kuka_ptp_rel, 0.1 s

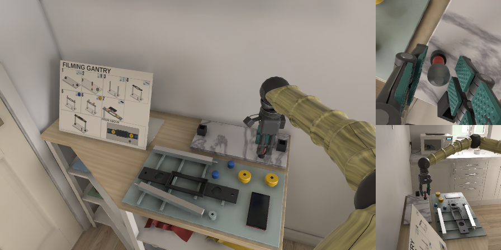R joints 103 23 64 72 108 74 -75, 916 -103 75, 1 1 -100, 88 47 1, 39. Torso joints 588. Camera 232 -277 765, 61 44 -66, 56 -83 -5

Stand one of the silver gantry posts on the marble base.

PTP_REL {A1 0.35, A2 -0.06, A3 0.06, A4 -0.10, A5 0.21, A6 0.56, A7 -0.07}
